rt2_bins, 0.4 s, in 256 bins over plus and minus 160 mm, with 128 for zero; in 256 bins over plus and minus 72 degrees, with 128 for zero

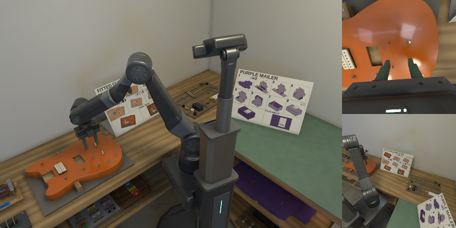R 306 451 974, 0 1 -100, 26 -96 -1, 45. Base. Camera -783 451 1869, 75 -31 -59, -40 -91 -4

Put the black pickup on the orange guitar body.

0 146 53 128 128 128 127 151 128 128 128
